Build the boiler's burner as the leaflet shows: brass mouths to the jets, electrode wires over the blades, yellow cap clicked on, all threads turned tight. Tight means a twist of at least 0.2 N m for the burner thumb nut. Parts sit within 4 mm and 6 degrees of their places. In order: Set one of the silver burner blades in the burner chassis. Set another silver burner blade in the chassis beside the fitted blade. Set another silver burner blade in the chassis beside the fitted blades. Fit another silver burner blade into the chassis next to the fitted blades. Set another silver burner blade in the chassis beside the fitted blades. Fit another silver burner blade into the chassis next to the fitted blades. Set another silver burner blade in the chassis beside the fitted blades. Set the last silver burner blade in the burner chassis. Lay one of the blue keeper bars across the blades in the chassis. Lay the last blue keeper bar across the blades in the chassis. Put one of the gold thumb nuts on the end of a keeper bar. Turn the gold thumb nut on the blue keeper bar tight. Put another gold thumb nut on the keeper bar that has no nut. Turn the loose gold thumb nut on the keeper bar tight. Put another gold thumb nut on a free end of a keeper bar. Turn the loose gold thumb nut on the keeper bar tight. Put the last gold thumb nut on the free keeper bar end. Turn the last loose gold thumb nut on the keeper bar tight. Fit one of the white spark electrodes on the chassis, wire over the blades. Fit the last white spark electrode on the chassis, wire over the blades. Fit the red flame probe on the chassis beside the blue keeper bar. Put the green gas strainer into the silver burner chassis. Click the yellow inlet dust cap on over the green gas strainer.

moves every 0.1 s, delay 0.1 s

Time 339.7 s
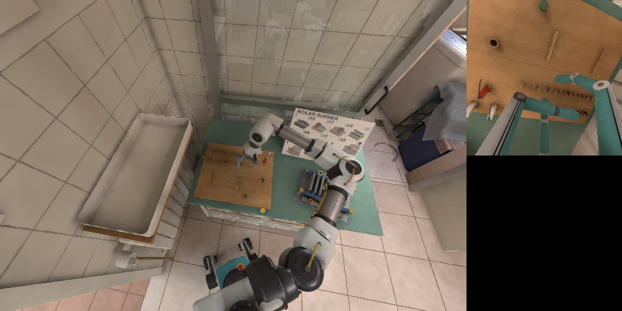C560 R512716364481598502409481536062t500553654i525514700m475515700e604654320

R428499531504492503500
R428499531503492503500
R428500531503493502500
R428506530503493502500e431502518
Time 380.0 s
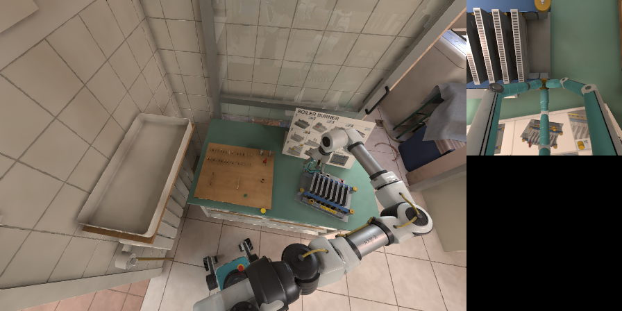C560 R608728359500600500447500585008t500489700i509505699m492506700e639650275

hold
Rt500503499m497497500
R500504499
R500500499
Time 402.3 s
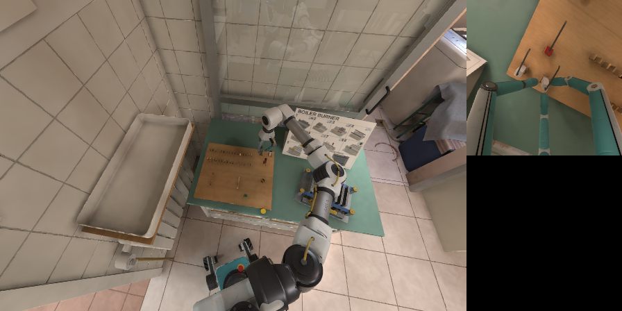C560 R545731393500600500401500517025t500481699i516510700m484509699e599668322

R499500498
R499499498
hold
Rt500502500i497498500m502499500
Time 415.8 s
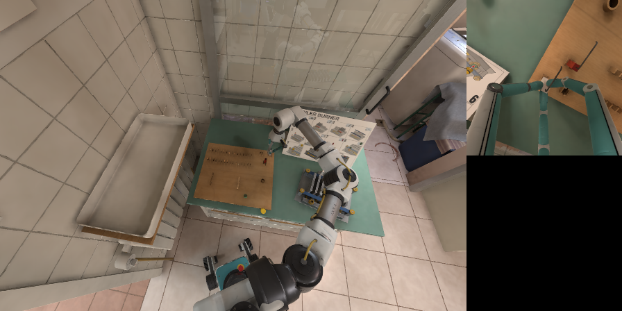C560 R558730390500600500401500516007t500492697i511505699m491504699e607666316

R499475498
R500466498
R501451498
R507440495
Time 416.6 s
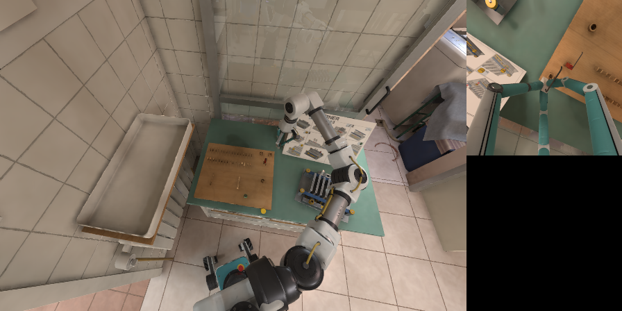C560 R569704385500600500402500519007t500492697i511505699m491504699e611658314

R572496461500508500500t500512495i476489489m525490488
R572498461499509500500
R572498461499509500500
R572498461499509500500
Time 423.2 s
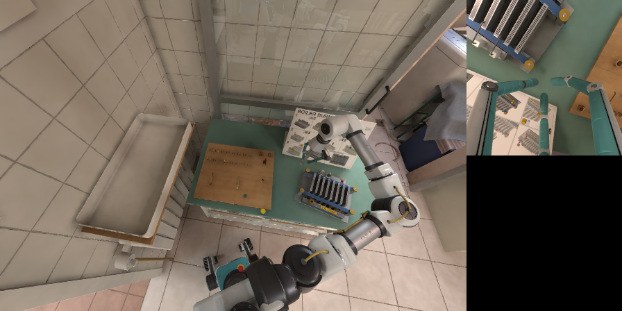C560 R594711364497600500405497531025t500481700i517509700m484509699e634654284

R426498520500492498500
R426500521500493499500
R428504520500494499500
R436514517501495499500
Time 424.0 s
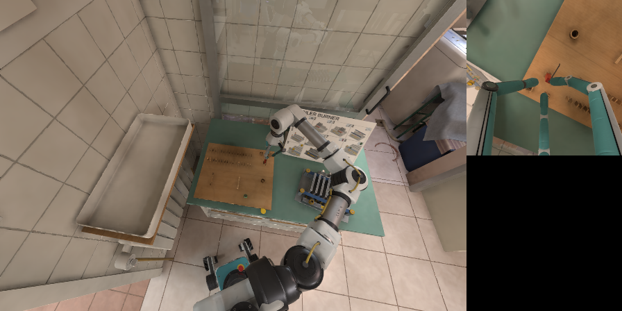C560 R551719376501600500401501517025t500481700i517509700m484509699e611661313

hold
hold
hold
hold
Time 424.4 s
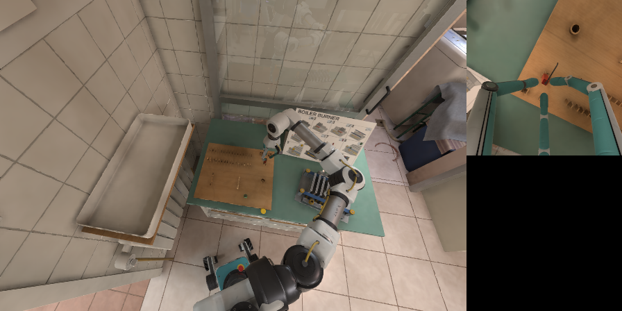C560 R549724377500600500401500517025t500481700i517509700m484509699e611663313

hold
hold
R499499498
R500499498
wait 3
R499504499500499500500
R499509499
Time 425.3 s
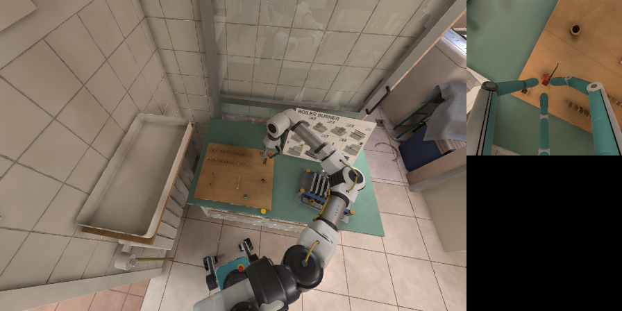C560 R549724377500600500401500517025t500481700i517509700m484509699e611663313

R499513499
R499514499
R499514498
R499514498
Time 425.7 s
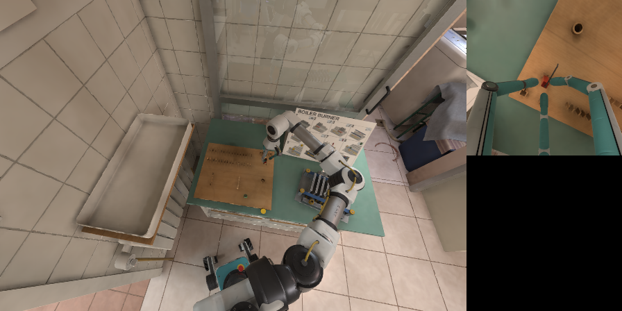C560 R549728377500600500401500516025t500481700i517509700m484509699e611664313

R499509499
hold
hold
hold
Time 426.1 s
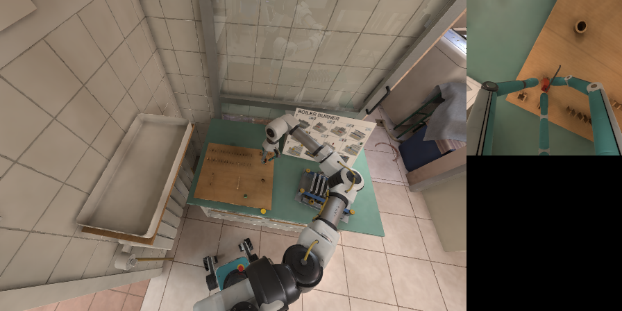C560 R549732377500600500401500516025t500481700i517509700m484509699e611665313

hold
hold
hold
Rt500503500i497499500m502499501
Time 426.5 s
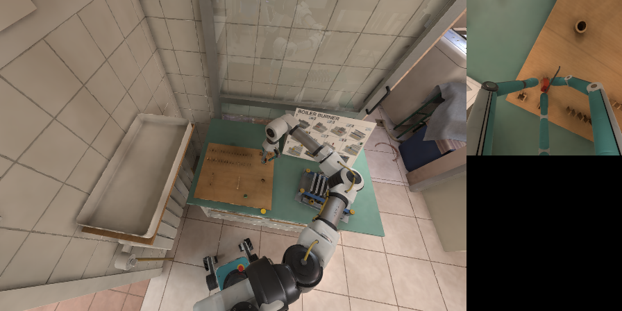C560 R549733377500600500401500516025t500481700i517509700m484509699e611665313

Rt500505500i495497500m506497501
Rt500505500i495497500m504498500
Rt500505500i495497500m505497500
Rt500501500i498499499m503498499
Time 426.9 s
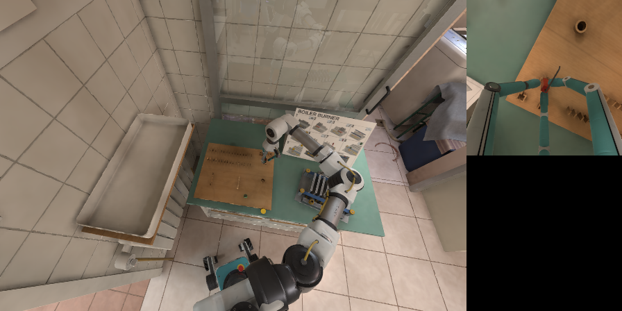C560 R549733377500600500401500516015t500486700i512507700m488507700e611665313

Rt500505498i492496497m509495497
Rt500511495i484492493m516491493
Rt500517493i476487489m524487489
Rm524488489
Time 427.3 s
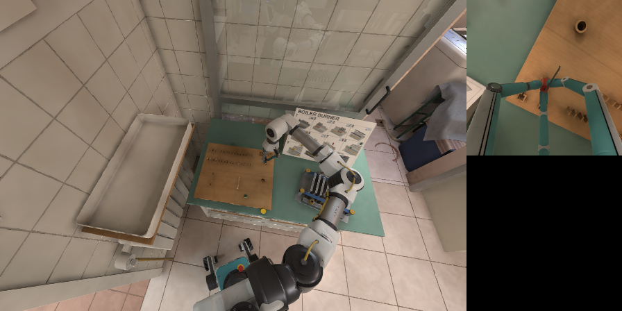C560 R549733377500600500401500516009t500490698i511505699m490504699e611665313

R500496498
R500494498i476488489
R499491499t500513495
R499489499
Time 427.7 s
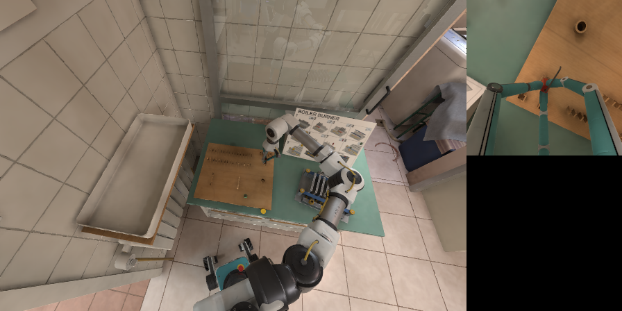C560 R549732377500600500401500516007t500492697i510504699m491504699e611665313

R499485499
R500482499
R499475499
R500468498
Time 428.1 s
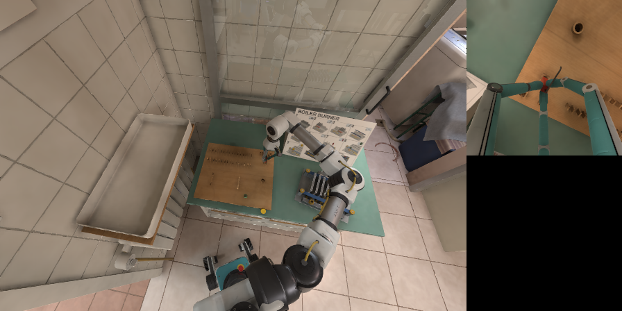C560 R549728377500600500401500516007t500492697i510504699m491504699e611664313

R500454498e498485503
R505442497i476489489m524489489e499482502
R523443491500501500500e511482491
R544453484500503500500e525485478
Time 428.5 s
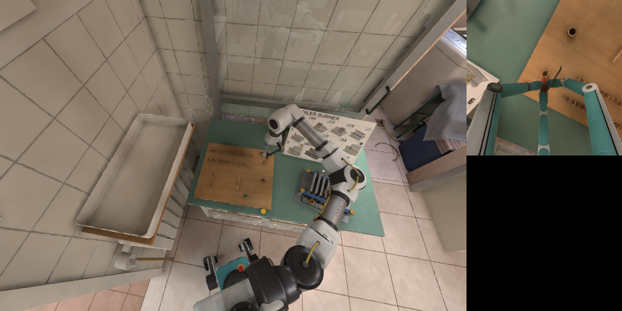C560 R550714377500600500401500516007t500492697i510504699m491504699e611660314

R563472478500504500500
R571486475499505500500
R574495474499506500500
R574498473499506500500i475489489m525490489
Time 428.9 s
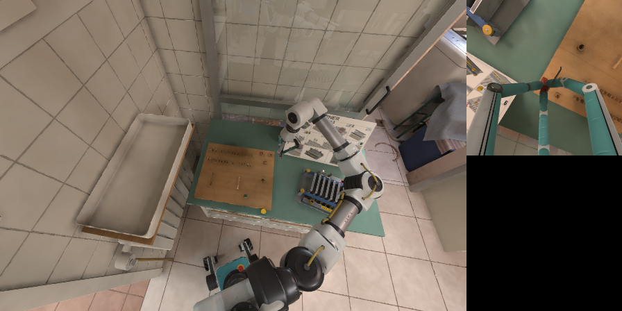C560 R568702371500600500402500520007t500492697i510504699m491504699e621655303

R574498473500507499500
R574498473500507499500
R574498474500507499500
R575498473500507500500
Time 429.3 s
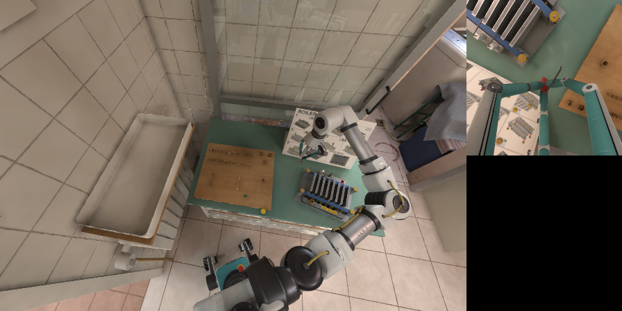C560 R593702362500600500404500527007t500492697i510505699m491504699e633653285

R575498473500507500500
R575499473500507499500
R574499474500507499500e511495462
R574499474500506499500t500512496i474490488m525490488e508496468
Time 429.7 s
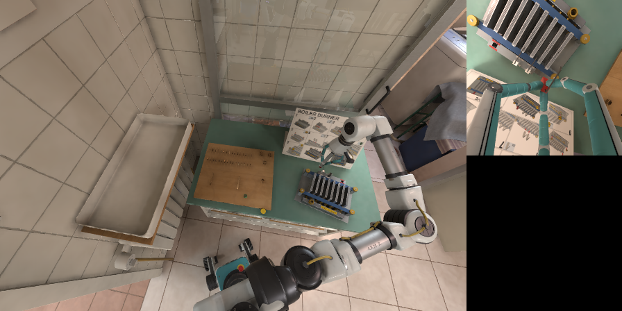C560 R619702353499600500406499535007t500492697i510505699m491504699e640650268

R573503474500506499500e507498469
R570512475500505499500e505498474
R554529480e504501481
R536545486e502502487
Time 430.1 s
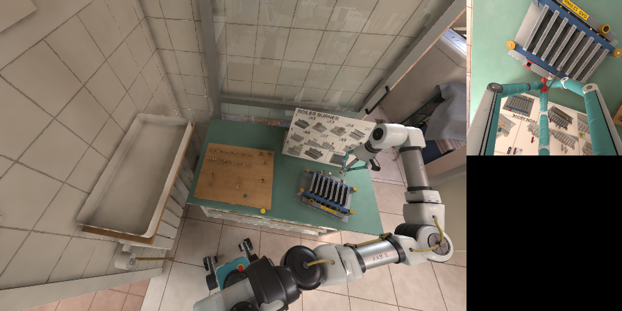C560 R645704346500600500409500542007t500492697i510505699m491504699e642649257

R517548493500501499500
R506540496
R501523498
R499510498
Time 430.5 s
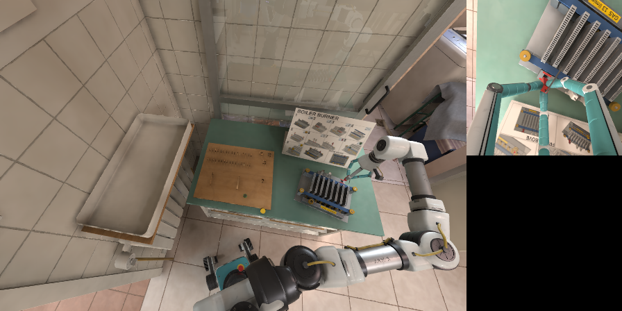C560 R654721342500600499410501544007t500492697i510505699m491504699e643649253

hold
Rt500511496m526491488
hold
hold
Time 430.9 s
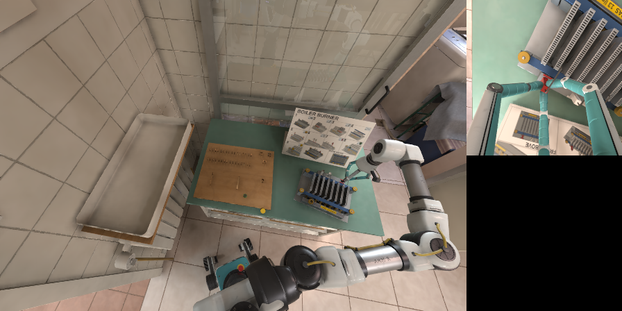C560 R654722342501600500410501544007t500492697i510505699m491504699e643649252

R499498499500500501500
R499499500501500502500
R499501501501499504500
R499501502502499504500
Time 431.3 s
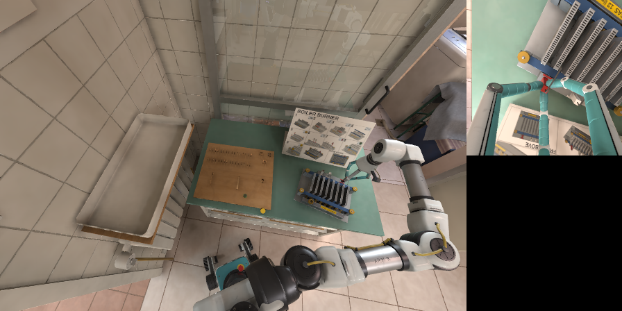C560 R654722342500600500410500544007t500492697i510505699m491505699e643649253

hold
R499500500i473491488
R499500499500500501500
R499502498
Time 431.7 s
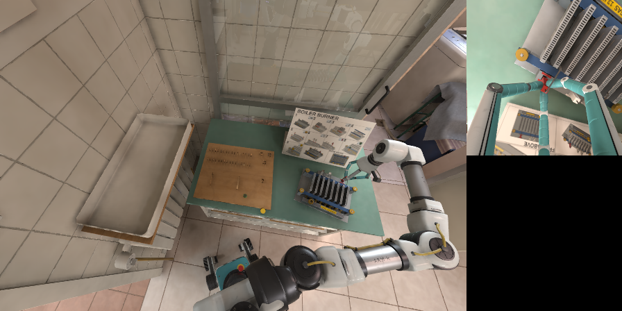C560 R654723343496600501410496543007t500492697i510505699m491505699e643650253

R499504498
R499504498
R499502499
hold
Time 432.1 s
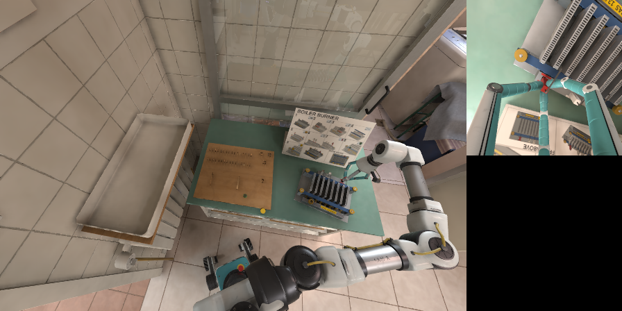C560 R654725343495600501410495543007t500492697i510505699m491505699e643650253

hold
Rt500510497m527491488
hold
R499500498
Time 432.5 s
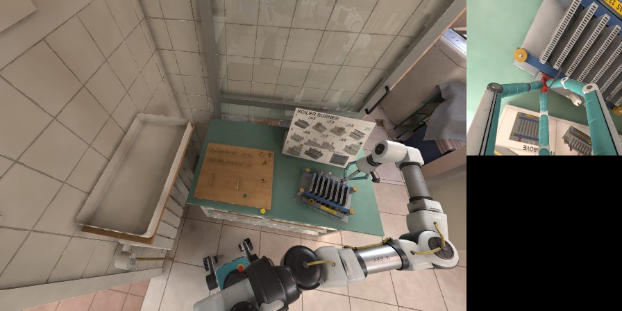C560 R654725343495600501410495543007t500492698i510505699m491505699e643650253

R499504498
R499507499
R499508499
R499506499
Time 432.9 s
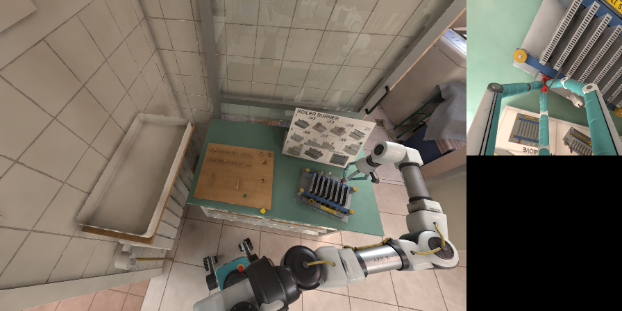C560 R654727343495600501410496543007t500492698i510505699m491505699e643650253

hold
hold
hold
Rt500505499i486495495m514496495
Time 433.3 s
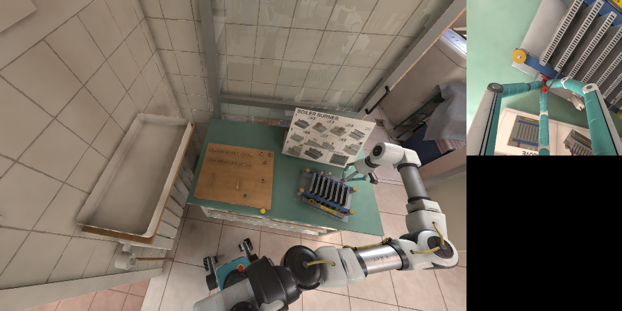C560 R654728343495600501410495543007t500492698i510505699m491505699e643650253

R499499499t500501500i500500501m500500501
Rt500499500i501501500m499500500
Rt500498500i501501500m499501500
Ri501501499m499501499
Rt500497500i502501500m498502500
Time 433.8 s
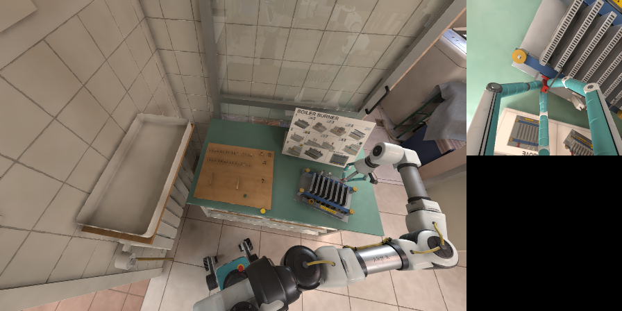C560 R654728343495600501410495543012t500490698i512506699m489505699e643650253

Rt500494500i504503500m495503500
Rt500494501m496503500
Rt500495501m497502500
hold
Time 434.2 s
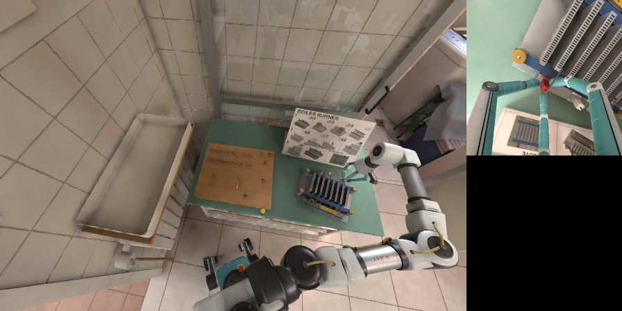C560 R654729343495600501410495543022t500483699i516509699m484509699e643650253

R499493499
R499484499
R499481499
R499485498
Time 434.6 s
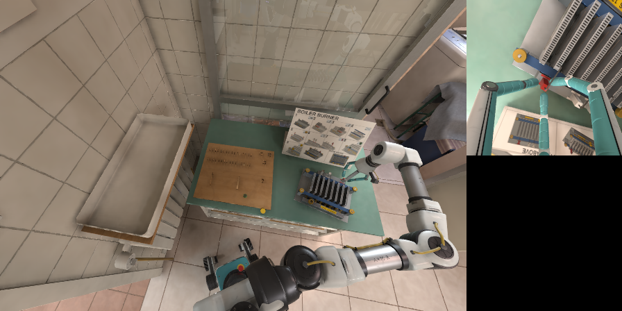C560 R654726343495600501410495543024t500482699i516509699m484509699e643650253

hold
hold
hold
R498488499t500496500i503502500m497502500e500505504
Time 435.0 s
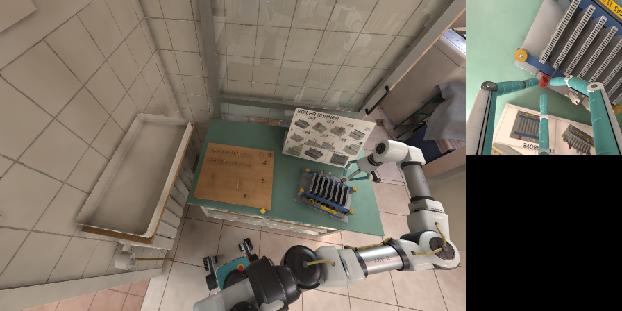C560 R654724343495600501410495543024t500482699i516509699m484509699e643649253

R494477499t500495500i504502500m496503500
R480467497500497500500i503502500m497502500
R462466494500494499500
R444474491500491499500
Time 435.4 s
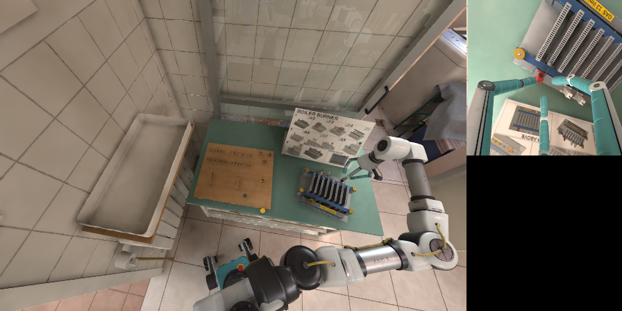C560 R650717343495600501409495542033t500477699i520511699m480511699e643650253

R432485489501489499500e500499497
R427494488500486500500e500502499
R426497488500485500500e500505503
R426498488500483500500
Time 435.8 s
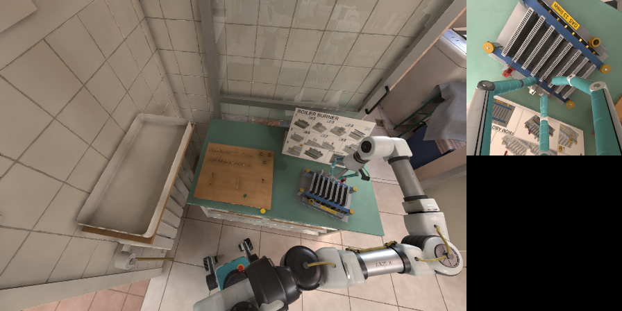C560 R628712339497600501404497528033t500477699i520511699m480511699e643649250

R426498488500483500500
R426499489500482500500
R426499489500481500500
R426499489500481500500e495505530
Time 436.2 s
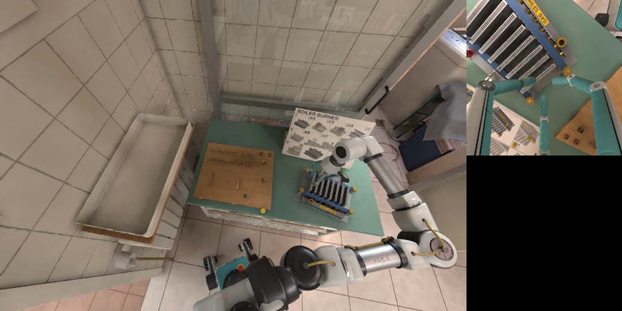C560 R603712336498600501400498508033t500477699i520511699m480511699e643650255

R426499488500481500500e493506535
R427498489500481500500e490509542
R427498488500481500500
R427498488500481500500
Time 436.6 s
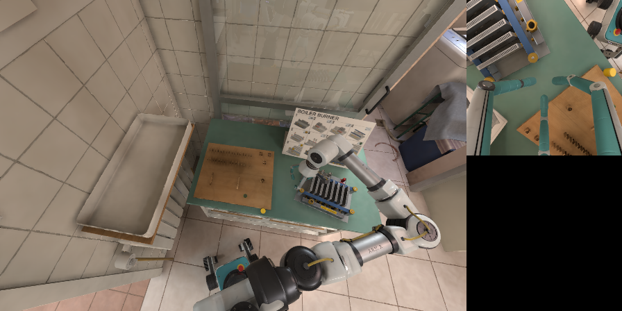C560 R578712332499600501401499485033t500477699i520511699m480511699e641651267

R426499488500481500500
R426499488499482500500
R426499488499483500500
R426499488500484500500
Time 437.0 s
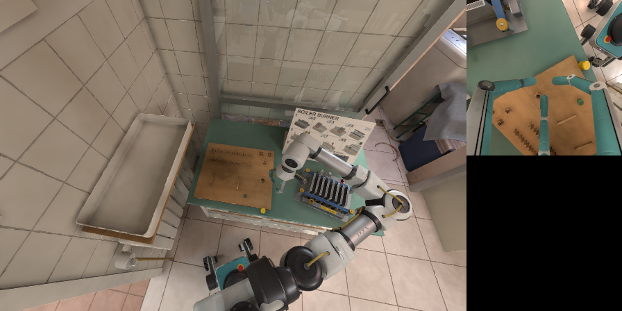C560 R553711329499600500407500464033t500477699i520511699m480511699e633654287

R425500488500485500500
R427506488500486500500
R431515489500488500500e446510550
R448533491500492500500e461513533
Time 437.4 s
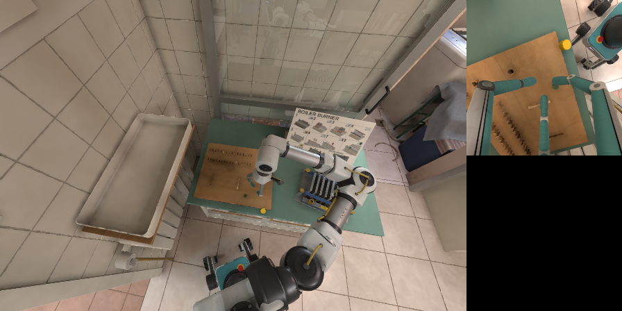C560 R528713325500600500415500448033t500477699i520511699m480511699e616657310

R468546494
R486548496500498501500
R496539498
R499523498
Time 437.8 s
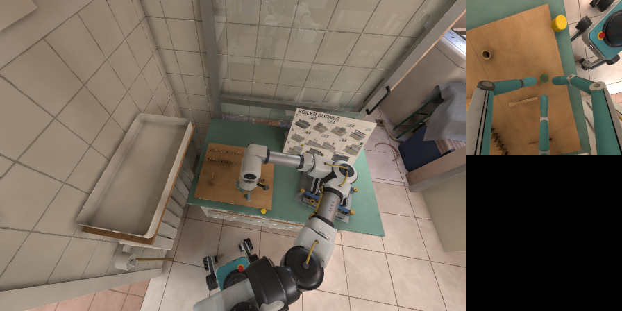C560 R517727323500600500418500443033t500477699i520511699m480511699e605662319

R500511499
hold
hold
hold
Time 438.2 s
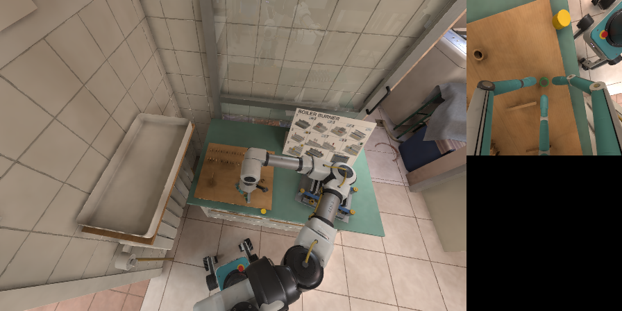C560 R517732323500600500418500443033t500477699i520511699m480511699e605664318

R499503499
R499508499
R499512499500500499500
R499513499
R499513499
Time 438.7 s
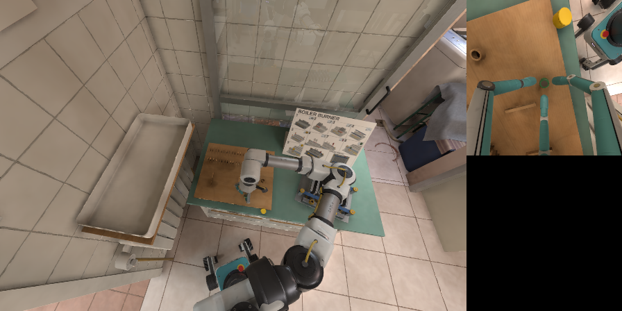C560 R517735323500600500418500443033t500477699i520511699m480511699e605666318

R499512498
R499508499501500500500
hold
hold
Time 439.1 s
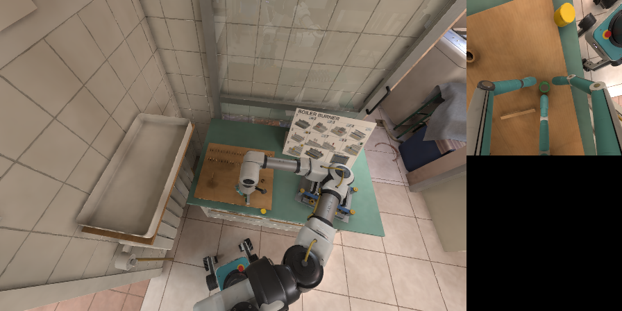C560 R517739323500600500418500443033t500477699i520511699m480511699e605667318

hold
Rt500502500i498499500m502499500
Rt500504500i496498500m504498500
hold
Rt500504500i496498500m504498500
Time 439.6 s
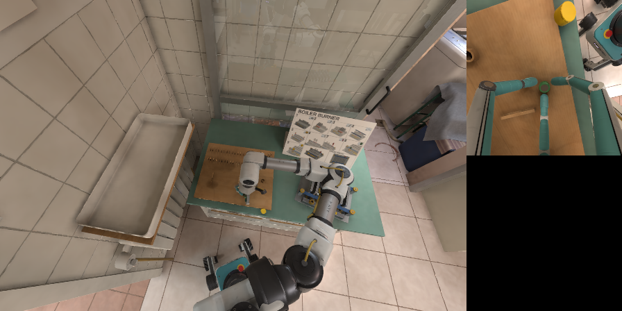C560 R517739323500600500418500443027t500480699i517510699m483510699e605667318

Rt500504500i496498500m504498500
Rt500504500i497498500
Ri497498499m503498499
Rt500506498i492495497m508495497
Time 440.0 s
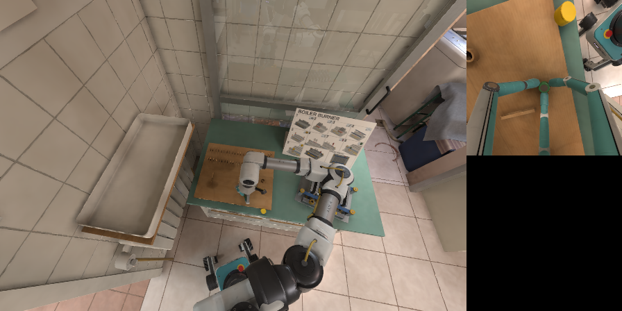C560 R517739323500600500418500443019t500484699i514508700m487508699e605667318

Rt500509497i486492495m513492495
Rt500510496
Rt500509497
R500497498i488493495
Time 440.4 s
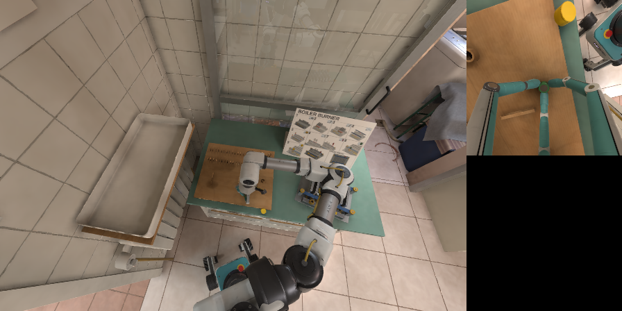C560 R517739323500600500418500443016t500485698i512507699m488507699e605667318

R500494498
R499489499
R499484499
R499478499
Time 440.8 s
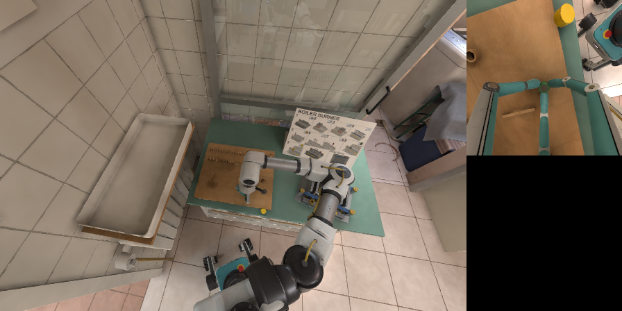C560 R517737323500600500418500443016t500485698i512507699m488507699e605667318

R499470499
R499457499
R502445498e503478500
R516442497500502500500
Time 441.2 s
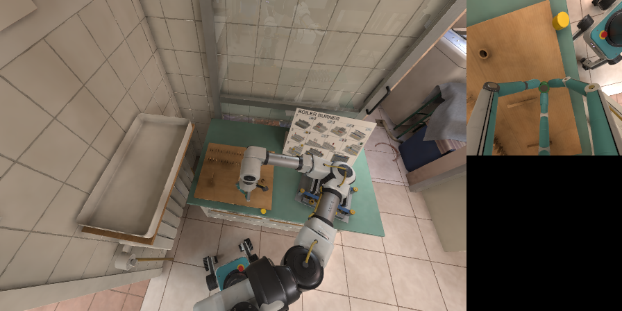C560 R517726323500600500418500443016t500485698i512507699m488507699e604664319

R534447494500505500500
R553464493500508500500
R565480491499510500500
R571492491499512500500
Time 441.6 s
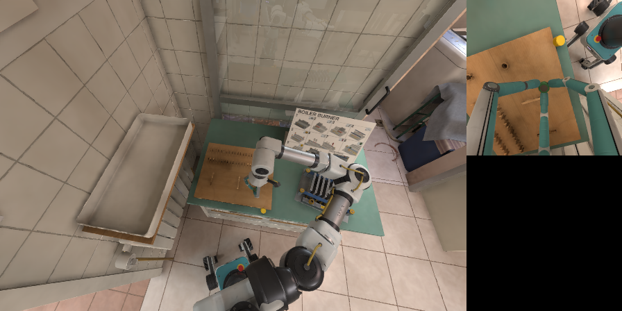C560 R529710322500600501415500448016t500485698i512507699m488507699e613656313

R573497490500513499500
R573498490500514499500
R572499490500515499500i489492495
R572498491500516500500e536493414
